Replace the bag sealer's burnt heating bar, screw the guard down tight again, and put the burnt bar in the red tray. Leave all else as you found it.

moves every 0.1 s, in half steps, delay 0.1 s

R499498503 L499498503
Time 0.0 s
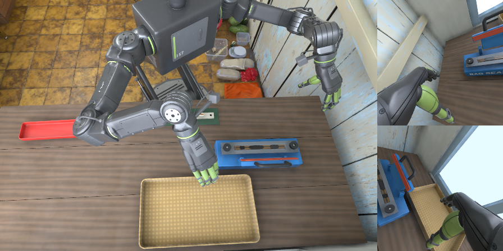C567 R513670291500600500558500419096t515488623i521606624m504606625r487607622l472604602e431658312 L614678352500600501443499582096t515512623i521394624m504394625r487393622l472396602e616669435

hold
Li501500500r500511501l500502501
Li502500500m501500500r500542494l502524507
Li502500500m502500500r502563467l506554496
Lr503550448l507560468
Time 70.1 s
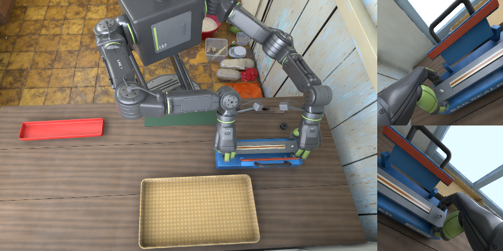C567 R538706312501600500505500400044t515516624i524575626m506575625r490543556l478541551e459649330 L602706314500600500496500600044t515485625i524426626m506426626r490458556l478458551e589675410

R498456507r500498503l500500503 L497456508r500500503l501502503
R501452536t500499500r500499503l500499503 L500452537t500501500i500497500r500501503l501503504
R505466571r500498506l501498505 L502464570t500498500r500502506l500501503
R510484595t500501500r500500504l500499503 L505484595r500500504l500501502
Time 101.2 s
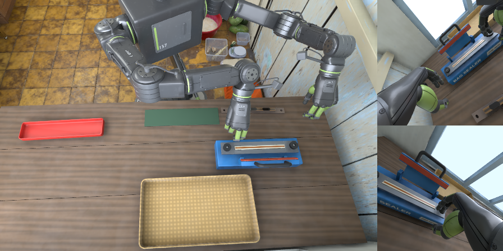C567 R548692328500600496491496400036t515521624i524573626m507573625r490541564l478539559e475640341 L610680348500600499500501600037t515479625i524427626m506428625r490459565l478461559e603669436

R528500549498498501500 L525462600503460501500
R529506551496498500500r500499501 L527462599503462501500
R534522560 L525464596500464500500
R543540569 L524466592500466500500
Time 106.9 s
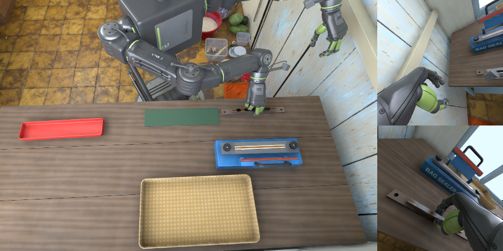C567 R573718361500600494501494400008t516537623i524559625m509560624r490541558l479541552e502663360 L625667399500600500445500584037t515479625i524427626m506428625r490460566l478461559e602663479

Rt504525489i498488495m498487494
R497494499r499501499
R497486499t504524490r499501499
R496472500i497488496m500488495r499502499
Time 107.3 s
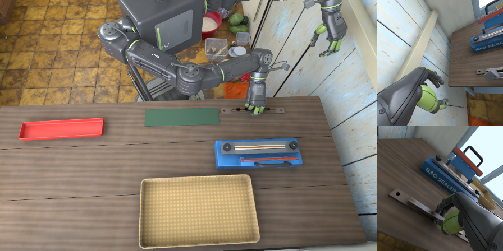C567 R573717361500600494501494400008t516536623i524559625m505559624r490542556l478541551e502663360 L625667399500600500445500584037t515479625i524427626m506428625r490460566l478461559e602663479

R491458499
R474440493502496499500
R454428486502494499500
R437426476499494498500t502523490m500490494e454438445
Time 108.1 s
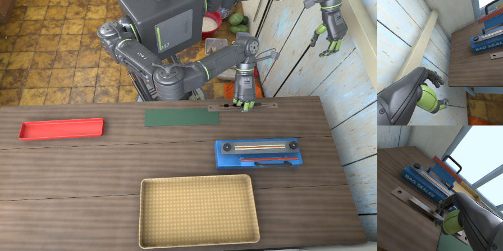C567 R554695353501600494508494401008t517536623i524559625m507559625r489543556l478541551e487645343 L625667399500600500445500584037t515479625i524427626m506428625r490460566l478461559e602663479

R404486452501494502500t502525489i497488495m499488494e405440456
R402490453501494502500e403470457
R402492455501492502500t502526489i498487495e400500454
R404494452501492502500t502527488i498486495m499487494e396508460
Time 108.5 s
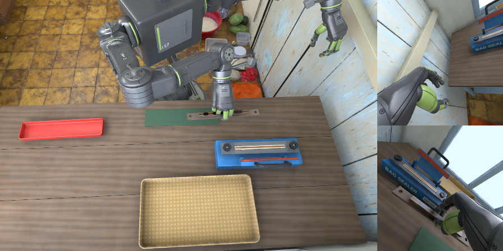C567 R530693341501600494515494401008t517536623i523560625m506559624r489543556l478541551e460636329 L625667399500600500445500584037t515479625i524427626m506428625r490460566l478461559e602663479

R403494450500494500500t502528487m499487493
R403496450498494501500t502527487
R403496450498494501500t502526488
R405498451500494500500m499488494
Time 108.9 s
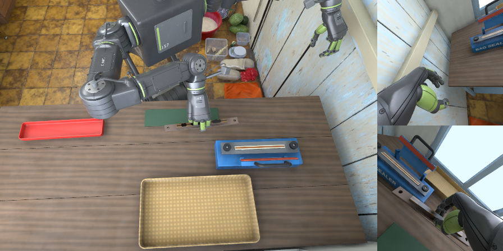C567 R512692332501600494519494402008t516536623i523560625m506559624r489543556l478541551e442637325 L625667399500600500445500584037t515479625i524427626m506428625r490460566l478461559e602663479

R404498452501494502500
R402498455501494502500
R399500458500494500500
R397500463500494500500t502525489
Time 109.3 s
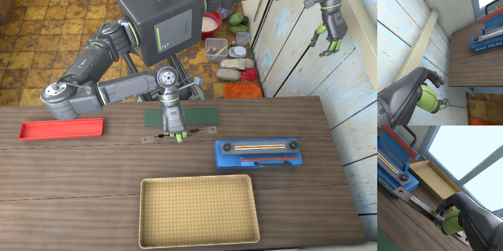C567 R492692321501600495524494403008t516536623i523560625m506559624r489543556l478541551e415641325 L625667399500600500445500584037t515479625i524427626m506428625r490460566l478461559e602663479

R397500468500494500500
R395498473498494501500
R393498476498494501500
R394500482501494502500
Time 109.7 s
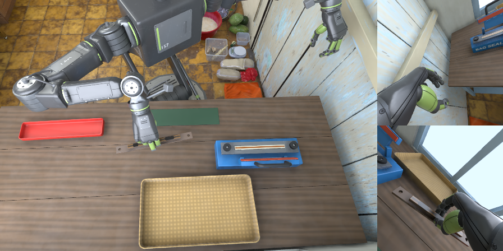C567 R467693314502600494529493405008t516536623i523560625m506559624r489543556l478541551e381653341 L624667399500600500445500584037t515479625i524427626m506428625r490460566l478461559e602663479

R393502486501494502500
R392502487500494500500
R392502489500492500500e436556605
R392500489501492502500t501524489i499487495e451558599
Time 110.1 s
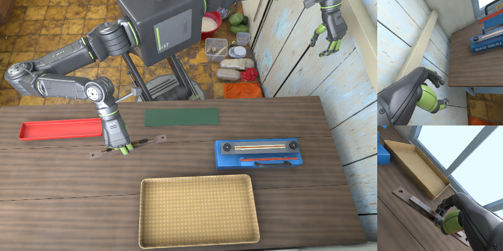C567 R444693311502600494534494406008t516536623i523560625m506559624r489543556l478541551e364664363 L624667399500600500445500584037t515479625i524427626m506428625r490460566l478461559e602663479

R395500490501494502500
R399502489500494500500
R406502490500494500500
R426500493501494502500
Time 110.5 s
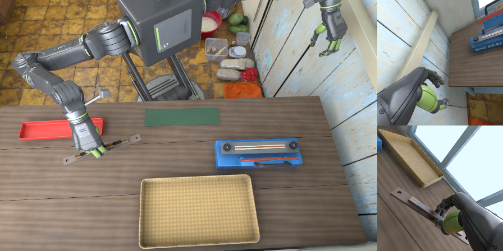C567 R424694308503600494538493408008t516536623i524559625m506559624r489543556l478541551e359672378 L624667399500600500445500584037t515479625i524427626m506428625r490460566l478461559e602663479

R450500494e496518527
R477498496
R493498498500500500500
hold
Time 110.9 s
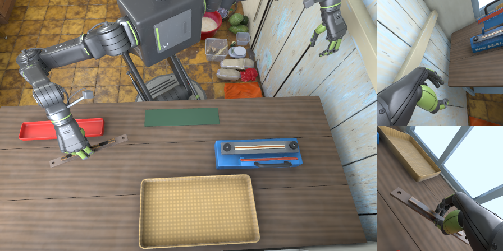C567 R415694307502600494540494408008t516536623i524559625m506559624r489543556l478541551e357675385 L624667399500600500445500584037t515479625i524427626m506428625r490460566l478461559e602663479

R502498499
hold
hold
R504500499
R506500498
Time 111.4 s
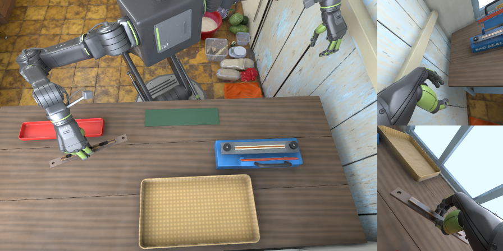C567 R415694307502600494540494408008t516536623i524559625m506559624r489543556l478541551e357675385 L624667399500600500445500584037t515479625i524427626m506428625r490460566l478461559e602663479

hold
hold
hold
B500500497
B500500487
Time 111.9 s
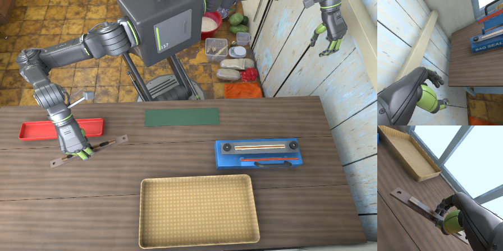C567 R416694307502600494540494408008t516536623i524559625m506559624r489543556l478541551e357675385 L624667399500600500445500584037t515479625i524427626m506428625r490460566l478461559e602663479

B500500470
B500500454
B500500442
B500500435
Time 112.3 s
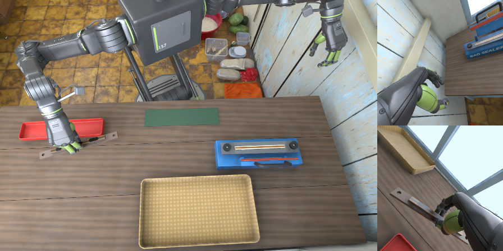C567 R399694315502600494528494404008t516536623i524559625m506559624r489543556l478541551e351675400 L618667380500600500456500590037t515479625i524427626m506428625r490460566l478461559e606663462

B500500433
B500500437
B500500446
B500500458
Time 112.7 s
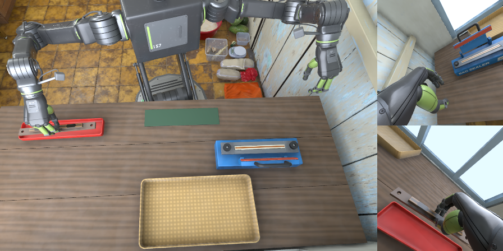C567 R379694330501600494511494401008t516536623i524559625m506559624r489543556l478541551e347675419 L606667356500600500472500596037t515479625i524427626m506428625r490460566l478461559e608663442

B500500474
hold
hold
hold
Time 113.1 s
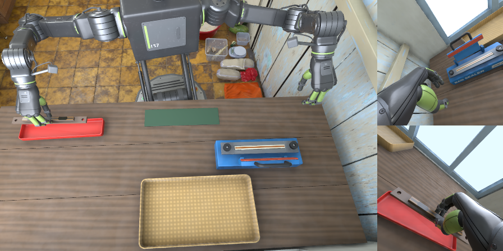C567 R373694336500600494504494400008t516536623i524559625m506559624r489543556l478541551e346675429 L600667348500600500478500598037t515479625i524427626m506428625r490460566l478461559e608663431

hold
hold
R503522497500498500500t502524490
R507548495500496500500
R509566494e504506516
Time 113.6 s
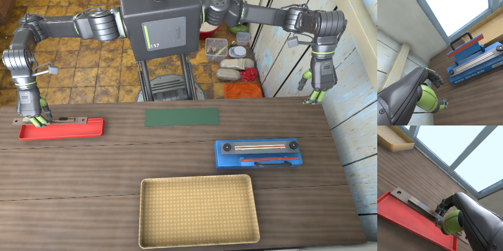C567 R373696336500600494505494400008t516536623i524559625m506559624r489543556l478541551e346675430 L600667348500600500478500598037t515479625i524427626m506428625r490460566l478461559e608663431

R509572494500496500500e504508511
R505564496e504504509
R502552499e504506509
R500536500
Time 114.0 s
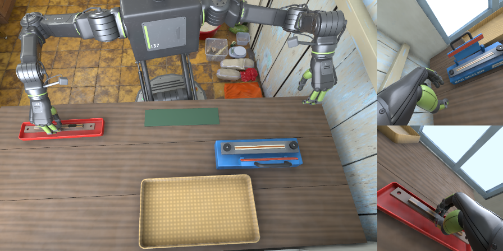C567 R374711335501600494508494400008t516536623i524559625m506559624r489543556l478541551e346676433 L600667348500600500478500598037t515479625i524427626m506428625r490460566l478461559e608663431

R500524500
R500512500
Rt502523490i497488495m499489494
hold
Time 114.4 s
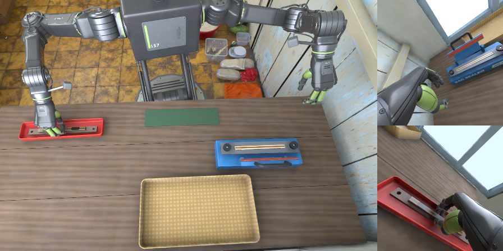C567 R374716335501600493508493401008t516536623i524559625m506559624r489543556l478541551e347677434 L600667348500600500478500598037t515479625i524427626m506428625r490460566l478461559e608663431

hold
R499500498500500500500t503524490i498487495m499488494
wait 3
R499498498
hold
hold
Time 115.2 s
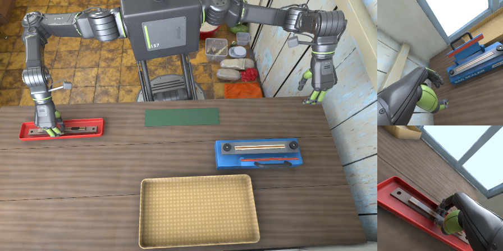C567 R374716335501600493508493401008t516536623i523559625m506559624r489543556l478541551e347676434 L600667348500600500478500598037t515479625i524427626m506428625r490460566l478461559e608663431

hold
hold
R502504499t501513496i499494498m500494498
R503506501t499500500i500499500m500499500
R501506502t500498500i500502500m500502500
